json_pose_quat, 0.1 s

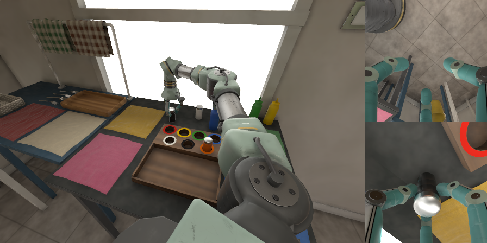R 510 -592 63, 0 0 -100, 71 70 0, 32, tips 0 -23 146, 22 13 146, -21 12 146. L 419 300 199, 0 0 -100, 0 100 0, 58, tips 0 37 146, 32 -19 147, -32 -19 147. Base. Head -55 38. Camera 75 -72 525, 45 -65 -62, -82 -57 0
{"right": {"position": [0.510, -0.592, 0.063], "rotation": [0.001, -0.388, -0.922, -0.002], "gripper": 0.032, "thumb": [0.000, -0.023, 0.146], "index": [0.022, 0.013, 0.146], "middle": [-0.021, 0.012, 0.146]}, "left": {"position": [0.419, 0.300, 0.199], "rotation": [0.001, 0.002, -1.000, -0.002], "gripper": 0.058, "thumb": [0.000, 0.037, 0.146], "index": [0.032, -0.019, 0.147], "middle": [-0.032, -0.019, 0.147]}, "base": [0.000, 0.000, 0.000], "head": [-0.959, 0.662]}

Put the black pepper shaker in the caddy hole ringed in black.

{"right": {"position": [0.509, -0.591, 0.076], "gripper": 0.017, "thumb": [0.000, -0.011, 0.140], "index": [0.006, 0.003, 0.138], "middle": [-0.006, 0.004, 0.139]}, "left": {"index": [0.032, -0.019, 0.146]}}
